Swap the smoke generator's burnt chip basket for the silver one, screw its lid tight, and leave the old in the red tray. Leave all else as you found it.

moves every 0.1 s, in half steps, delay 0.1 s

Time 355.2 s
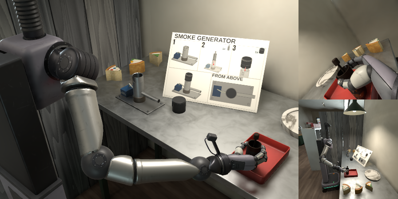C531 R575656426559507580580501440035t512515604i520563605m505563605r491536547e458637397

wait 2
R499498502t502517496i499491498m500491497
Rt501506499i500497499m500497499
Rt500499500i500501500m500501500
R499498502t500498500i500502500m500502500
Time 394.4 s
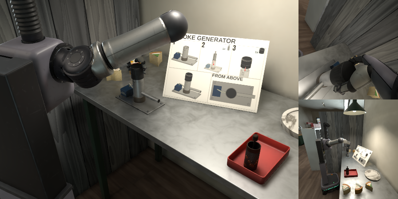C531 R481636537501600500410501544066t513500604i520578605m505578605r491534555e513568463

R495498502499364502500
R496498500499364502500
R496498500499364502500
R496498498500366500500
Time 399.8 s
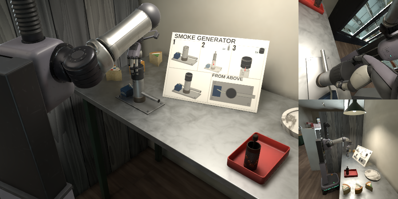C531 R480636538500600500458500409050t513508604i521571605m505571605r491536547e497568491

R498498499500634500500e564512421
R498500499500636500500e569520405
R498500499500636500500
R498498499500636500500
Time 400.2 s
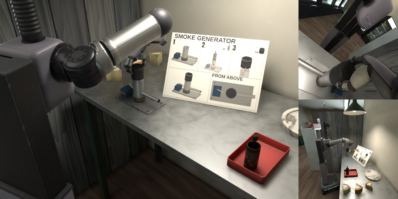C531 R480637538501600500406501466050t513508604i521571605m505571605r491536547e508570477

R498500499500634500500
R498500499502634501500
R496500498502626501500
R496498498502608501500
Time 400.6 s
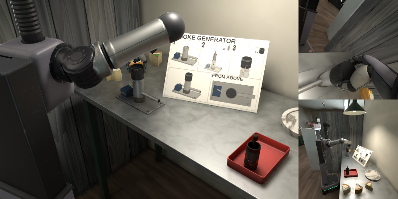C531 R480637538501600499410501543050t513508604i521571605m505571605r491536547e513566461

R496498498502578501500
R496498498502544501500
hold
hold
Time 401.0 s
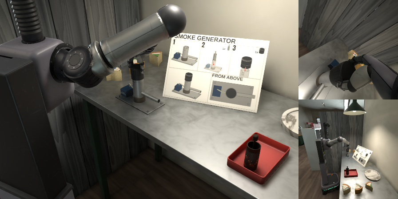C531 R480637537500600500436499577050t513508604i521571605m505571605r491536547e511560456

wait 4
Rt503526496i498487499m500488498
Rt499500500i500499500m500499500
Rt500499500i500501500m500501500
Rt500498500i500503500m500503500
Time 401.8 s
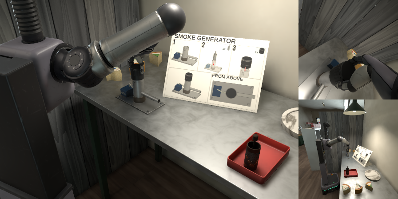C531 R480637538500600500436499577053t513506605i521572605m504572605r491536547e511559456

Rt501498500i500504500m500504500
Rt501491499i500508500m500508500r500499502
Rt500492499i500508500m501509500r500499504
Rt500496500i499503500m501504500r500498505
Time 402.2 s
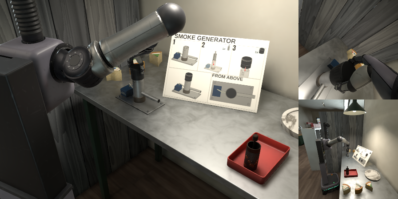C531 R480637537500600501436499577066t513500604i521579606m504578605r491535548e511559456

R497500501498486499500t500501501i499498500m501498500r500499505
R497500501498462499500r500500504
R499500502498430499500t500502500r500500503
R499500502500400500500
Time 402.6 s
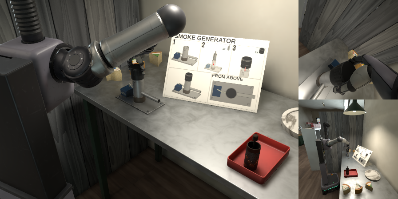C531 R480637537500600500427500569067t513499605i520579606m506579605r491534554e512564458

R499498502502380501500
R497498501502368501500
R496498500501366503500
R494498499499364502500
